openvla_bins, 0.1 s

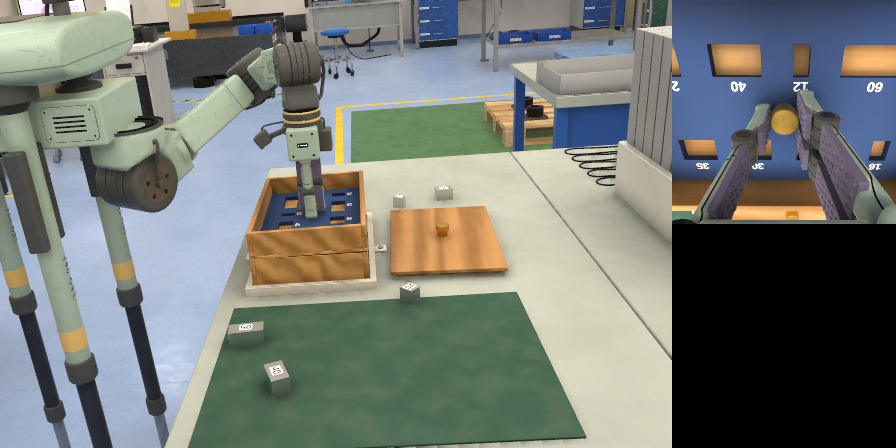R -43 -33 1178, 8 92 38, 2 -38 92, 22. Base. Camera 1357, -8 -92 -38

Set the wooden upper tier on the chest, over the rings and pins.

128 129 128 128 128 129 69 128 128 128
